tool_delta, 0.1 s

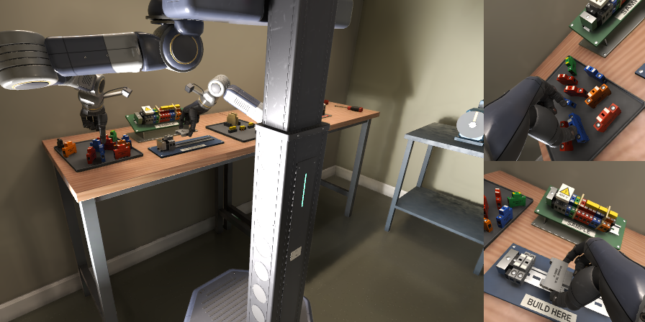R -214 348 1123, -26 95 -18, -64 -3 77, 34, tips 15 13 125, 15 80 125, 6 44 66, -10 42 59, -21 41 54. L -474 332 970, -1 100 3, 47 3 -88, 23, tips 15 -20 125, 15 -73 126, 6 -44 74, -10 -40 66, -21 -39 59. Base. Camera 1235, 1 39 92, 100 -3 0

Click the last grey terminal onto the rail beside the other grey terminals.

R502500497500498500485t500506500i500495500m500500501r500500500l500500500 L500500500500500500501t500500500i500499500m500500500r500500500l500500499
